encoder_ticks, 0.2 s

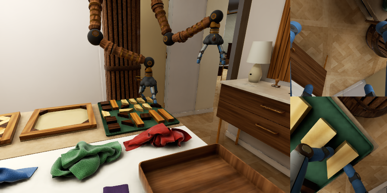R joints 32 32 -111 80 32 -70 -14, 444 22 31, 0 0 -100, 9 100 0, 37, tips 0 -28 179, 142 0 161, 0 29 179, -142 0 161. L joints 10 25 6 91 -3 -115 74, 680 393 337, 0 0 -100, 0 -100 0, 195, tips 0 110 179, 110 0 179, 0 -110 179, -110 0 179. Torso joints 684. Base. Camera 1557 -540 466, -85 41 -32, 43 90 1
2407,2417,789,2956,2414,1246,1883,37,0,-28,179,142,0,161,0,29,179,-142,0,161,2162,2328,2114,3083,2018,736,2885,195,0,110,179,110,0,179,0,-110,179,-110,0,179,684,0,0,2048

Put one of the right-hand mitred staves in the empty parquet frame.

2407,2417,789,2957,2414,1246,1884,20,0,-16,174,138,0,164,0,13,171,-138,0,163,2162,2328,2114,3083,2018,736,2885,195,0,110,179,110,0,179,0,-110,179,-110,0,179,684,0,0,2048
